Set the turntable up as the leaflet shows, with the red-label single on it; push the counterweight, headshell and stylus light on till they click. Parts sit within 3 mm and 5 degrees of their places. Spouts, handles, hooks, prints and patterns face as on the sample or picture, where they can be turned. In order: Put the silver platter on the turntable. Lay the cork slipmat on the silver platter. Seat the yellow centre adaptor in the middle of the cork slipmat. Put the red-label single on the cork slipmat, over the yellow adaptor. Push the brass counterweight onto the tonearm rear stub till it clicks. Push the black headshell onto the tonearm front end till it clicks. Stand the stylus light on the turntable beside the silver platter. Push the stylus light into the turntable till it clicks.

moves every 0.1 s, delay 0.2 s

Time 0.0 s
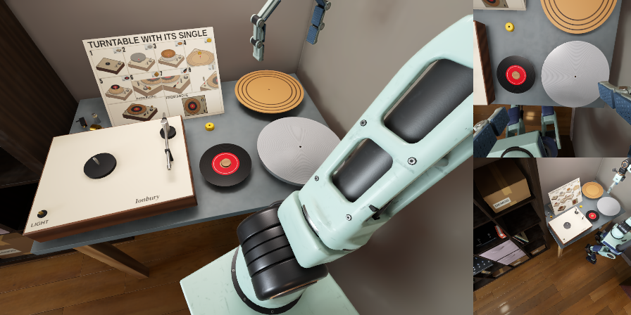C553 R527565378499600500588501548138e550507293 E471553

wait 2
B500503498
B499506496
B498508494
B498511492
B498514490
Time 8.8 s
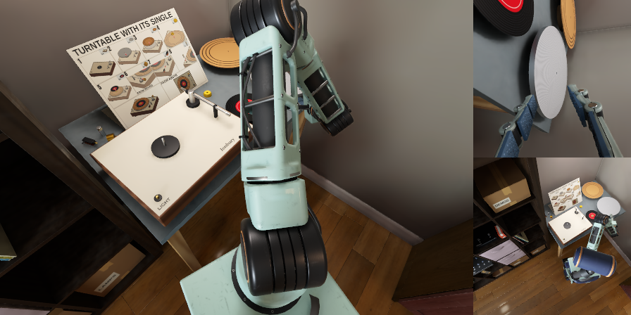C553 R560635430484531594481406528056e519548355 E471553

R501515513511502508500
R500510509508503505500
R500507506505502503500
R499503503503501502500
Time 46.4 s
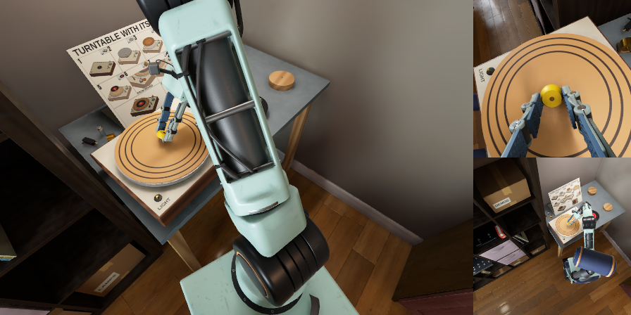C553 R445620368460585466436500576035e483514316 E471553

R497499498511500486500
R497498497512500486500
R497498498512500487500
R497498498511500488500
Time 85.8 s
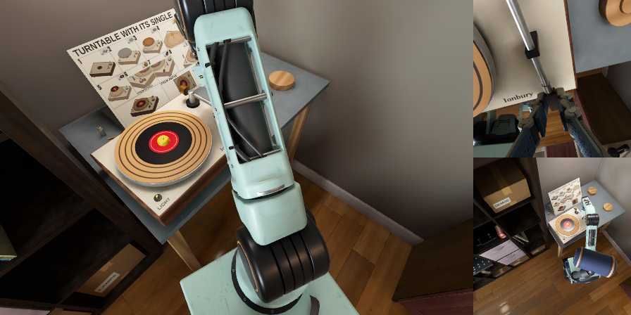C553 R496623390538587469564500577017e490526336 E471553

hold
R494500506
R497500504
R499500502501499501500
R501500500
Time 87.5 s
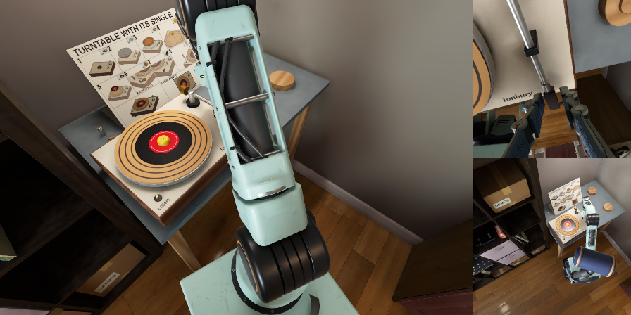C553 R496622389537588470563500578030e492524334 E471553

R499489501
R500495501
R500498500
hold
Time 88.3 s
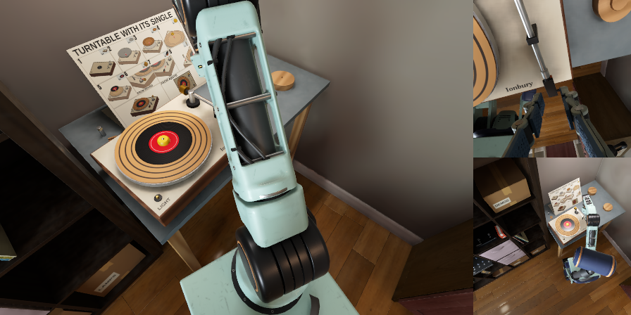C553 R496616389538587470563500577030e492522332 E471553

R471495502504500505500
R460496503506500507500
R451498504507500509500
R445500504507500510506
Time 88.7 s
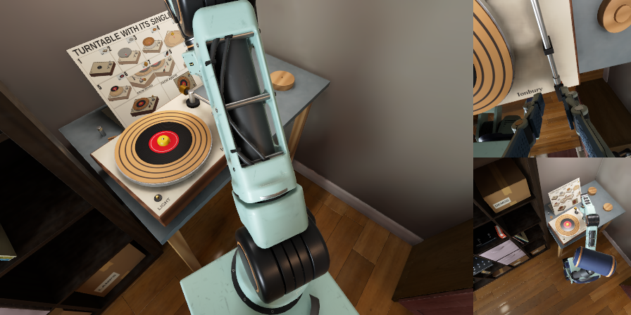C553 R485614390532591475563499577030e490521330 E471553

R445501504508500510500
R444502503508500510500
R444502503508500510500
R444504504508500510500
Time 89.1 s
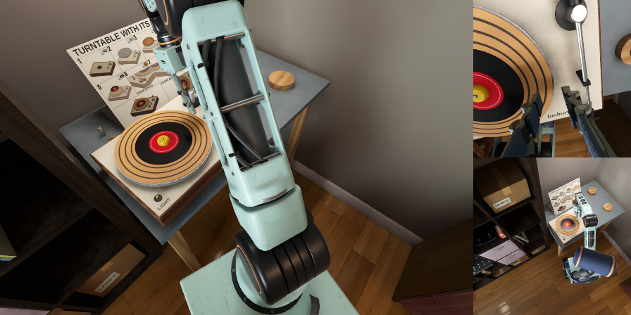C553 R461614392519597485563500577036e486520328 E471553

R445505504508500510500
R445506504508500511500
R445506504508500511500
R445507504508500510500
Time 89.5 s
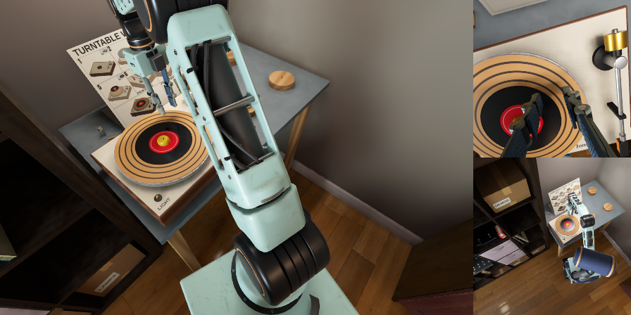C553 R437616394504600497563500577036e481522326 E471553

R444509504508500510500
R445510504508500510500
R446511504508500510500
R448512504508500510500
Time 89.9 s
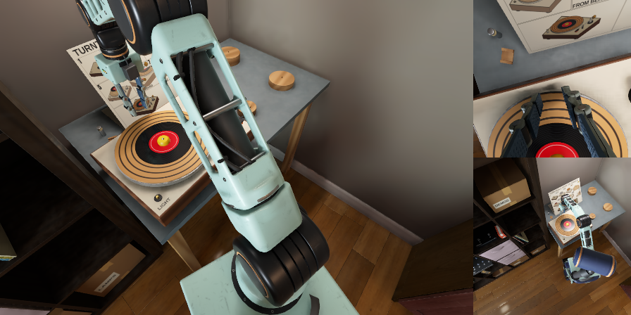C553 R412619396490599508564500577036e474525326 E471553

R448515504508500511500
R448518505509500511500
R452522505509500510500
R456525504508500509500
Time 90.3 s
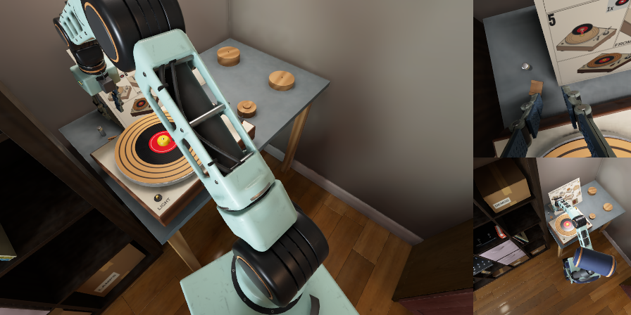C553 R389626397475595520564501577036e466531326 E471553

R467526503507500508500
R476525503506500507500
R487522502504500506500
R493518501503500504500
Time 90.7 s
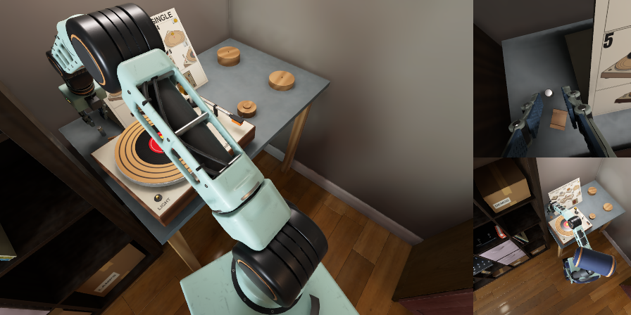C553 R373636399465589529564500577036e459539326 E471553

R498511501502500503500
R499506500
R500503500
hold
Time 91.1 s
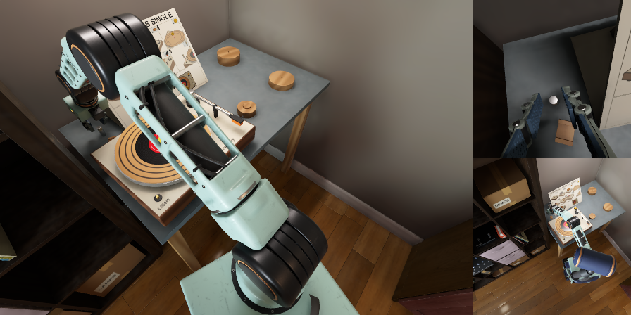C553 R371642399461586532564501577036e458541327 E471553

R500500500
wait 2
R500505500
R500510500
R500513500
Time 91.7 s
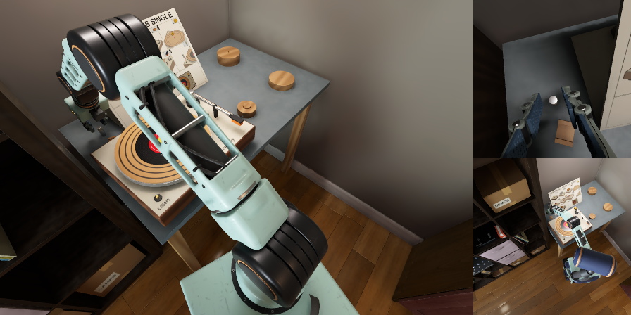C553 R371642399461586532564501577036e458541327 E471553

R500512500
R500509500
R500505500
hold
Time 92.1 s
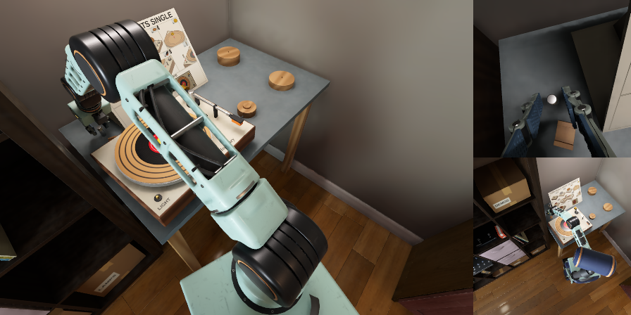C553 R371647399461586532564501577036e457544328 E471553

R500500500
R500500500501500500471
hold
R499500500500500500500
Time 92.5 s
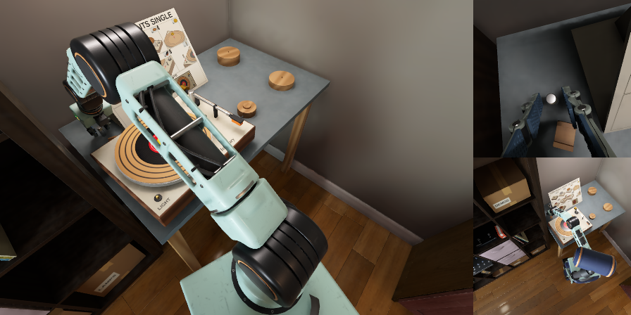C553 R371648399461586532564501577036e456544328 E471553

hold
hold
hold
hold
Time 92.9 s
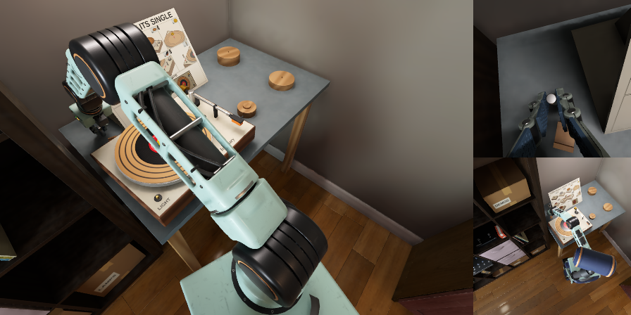C553 R371648399461586532564500577015e456544328 E471553

hold
R501494500
R501486499500498498500
R504473495500492495500
R510465490500487491500
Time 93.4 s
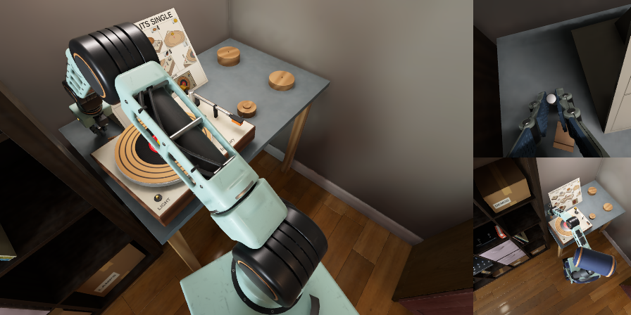C553 R372646399461586532564500577015e457542327 E471553

R518461483500483489500
R524463476499480488500
R529466471498479488500
R532471468497479489500
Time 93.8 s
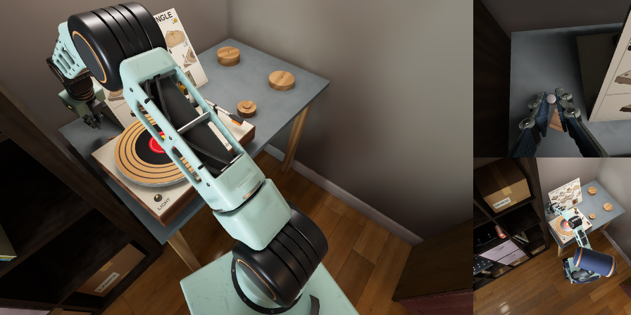C553 R377632393467591525545492589015e464532325 E471553

R534475465496477491500
R535478465495477492500
R536481464495477493500
R536483463495477494500
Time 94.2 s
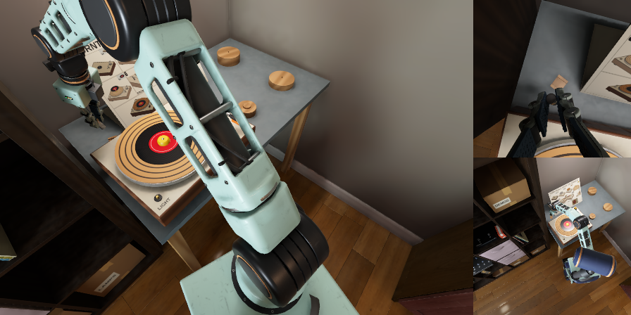C553 R391619379474596512513491599015e476520321 E471553

R536485462494477496500
R537487462493477497500
R538490461493476498500
R538491461493476500500
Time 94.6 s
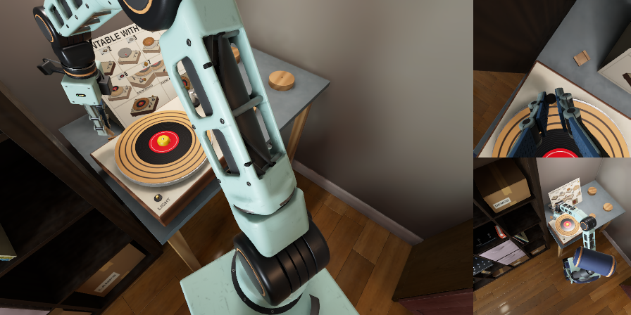C553 R406612363479598498478497598015e489511316 E471553

R537493462492477501500
R538496461492477503500
R538501460492476504500
R537504461492477506500
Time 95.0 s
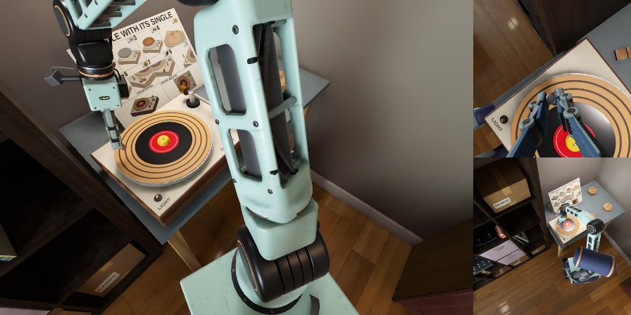C553 R422609346482597482446505584015e500505308 E471553

R536509463492478507500
R532514467493480508500
R524519475494483507500
R517522483495486506500
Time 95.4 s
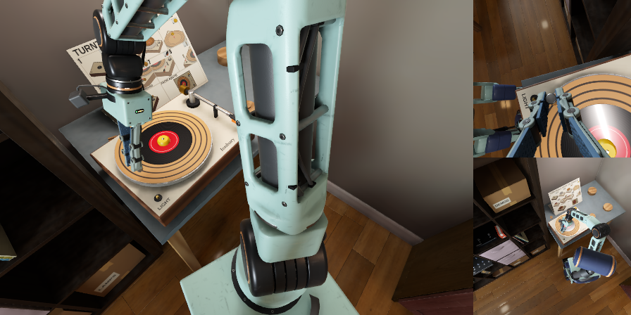C553 R438611330481592467421506560015e507502302 E471553

R510520490496490505500
R505516495498493505500e499504512
R502511498499496503500
R501506499500498501500
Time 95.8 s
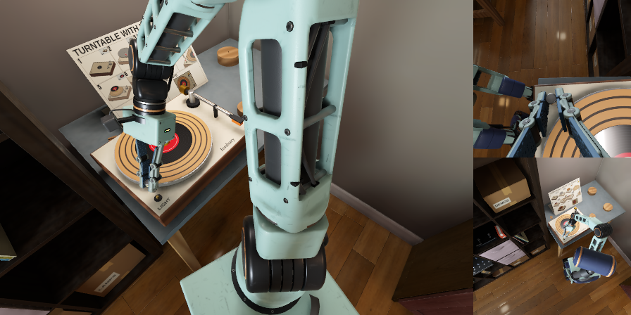C553 R445620323480588457410501544015e508503307 E471553

R501502500500499500500
hold
R500500500
hold
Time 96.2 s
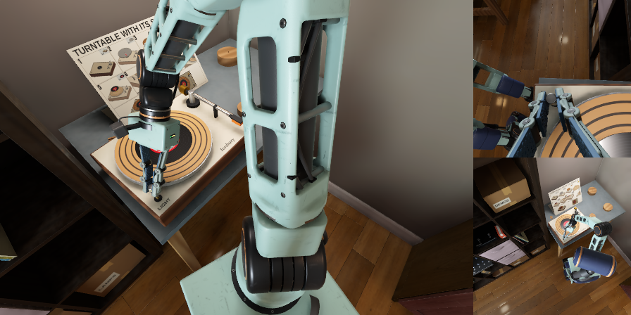C553 R445622322480587456409500541015e508504308 E471553

hold
R500502500
R500504500
R500505500
R500505500500500501500
R500505500
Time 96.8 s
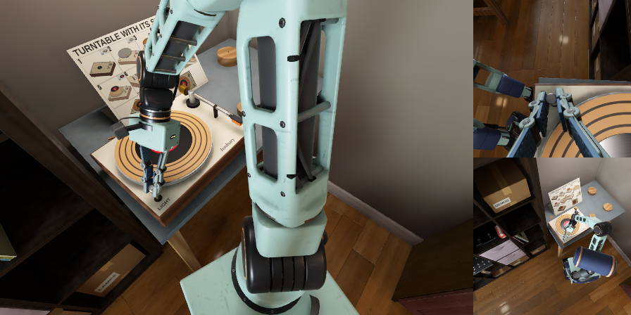C553 R445624322480587456409500541015e508505310 E471553

R500505500
R500505500
R500506500
R500508500
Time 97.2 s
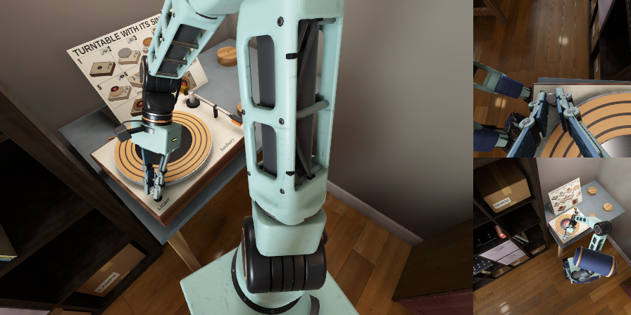C553 R445625322479587456409499541015e508505311 E471553

R500509500501500499500
R500511500
R500511500
hold
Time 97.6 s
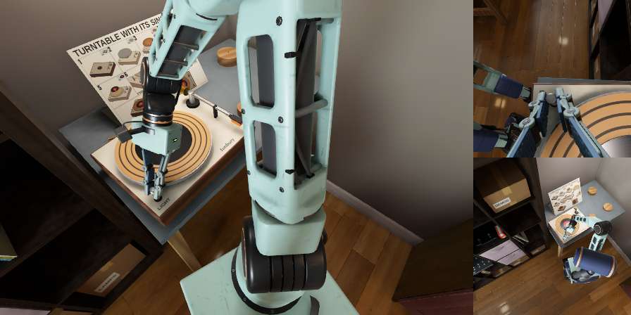C553 R445626323479587456409499541015e507506312 E471553

hold
hold
R500508500
R500509500
hold
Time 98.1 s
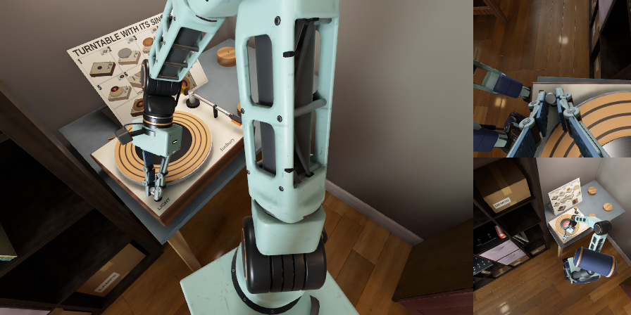C553 R445627323479587456409499541015e507506313 E471553

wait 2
R500509500
R500510500
R500511500
hold
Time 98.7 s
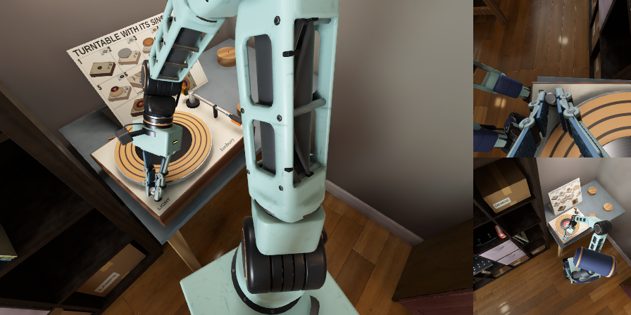C553 R445628323479587456409499541015e507506313 E471553

hold
hold
R500505500
R500503500
R500502500
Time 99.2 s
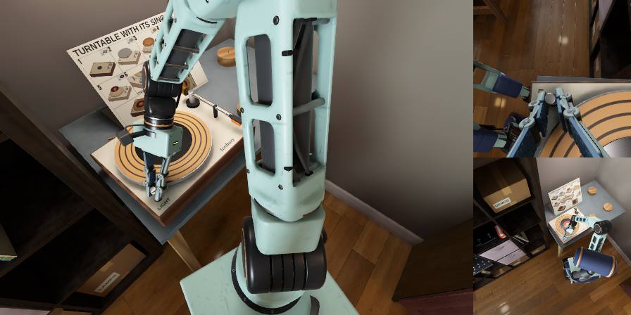C553 R445628323479587456409499541015e507506313 E471553

R500501500500500500513
hold
hold
hold
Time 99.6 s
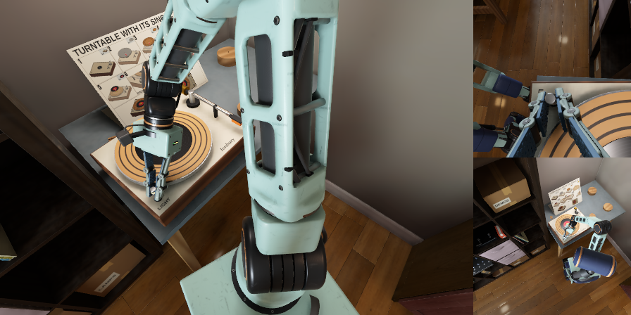C553 R445628323479587456409499541018e507506313 E471553

R500499500
R500496500
R500492500
R500487500
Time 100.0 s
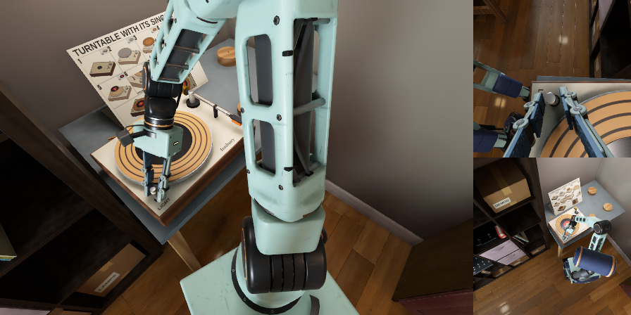C553 R445628322479587456409499541028e507506312 E471553

R500484500
R500486500
R499490500
R499494500
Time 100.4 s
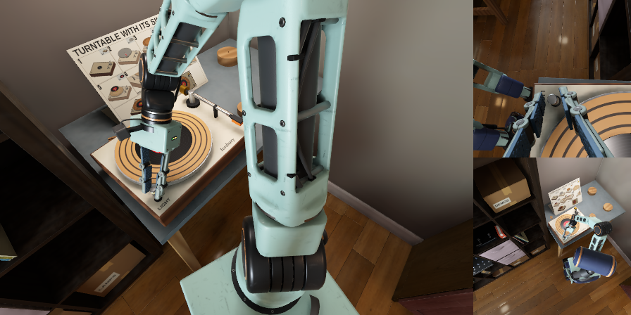C553 R445622323479587456409499541028e508504308 E471553

R500496500
hold
hold
R500501500500500500479
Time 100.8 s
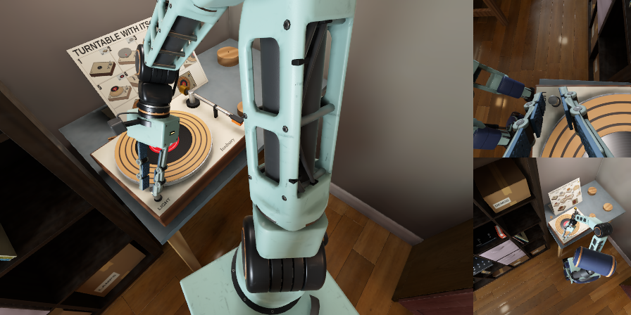C553 R445620323479587456409499541028e508503306 E471553

hold
hold
hold
hold
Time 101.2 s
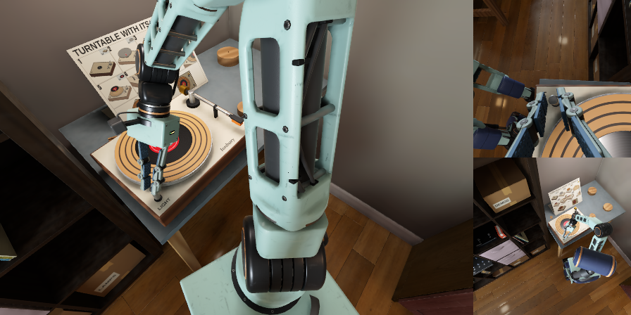C553 R445620323479587456409499541014e508503306 E471553

hold
hold
hold
hold
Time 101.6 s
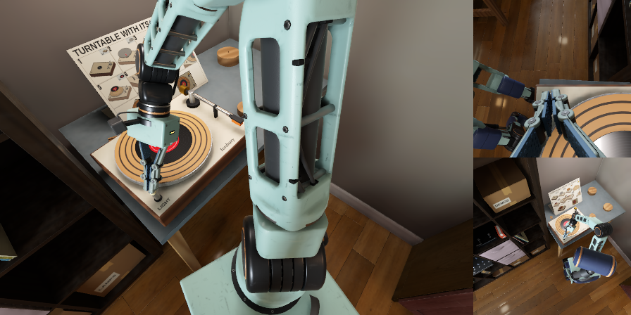C553 R445620323479587456409499541004e508503306 E471553

R500503499
R500505499
R500509499
R500511500501500499500
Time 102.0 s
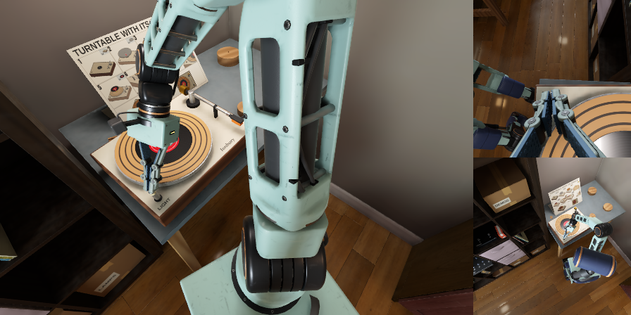C553 R445620322479587456409499541003e508503307 E471553

R500510500
R500505500
hold
hold
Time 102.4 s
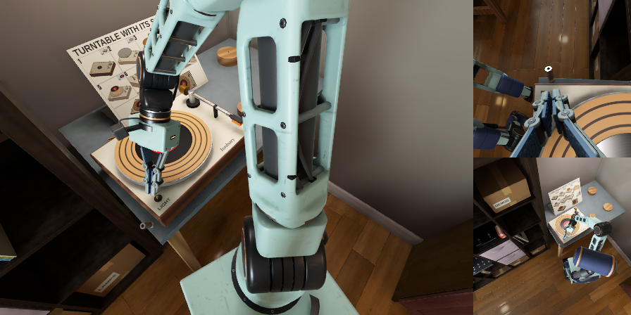C553 R445624322480588456409500541004e508504309 E471553

hold
hold
hold
hold
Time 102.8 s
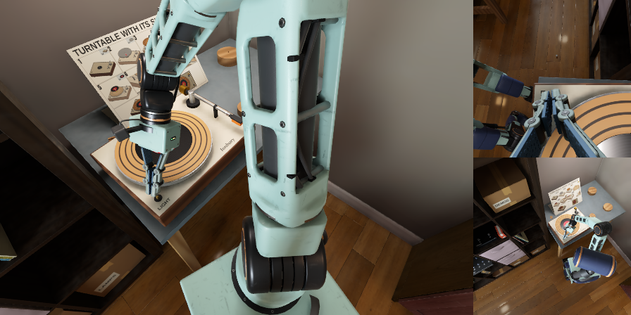C553 R445624322480588457409500541004e508504309 E471553

hold
hold
hold
hold
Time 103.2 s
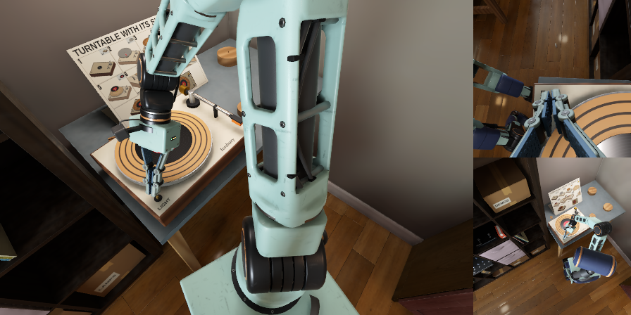C553 R445624322480588457409500541004e508504309 E471553

hold
E504500
E519501
E543502
E571503
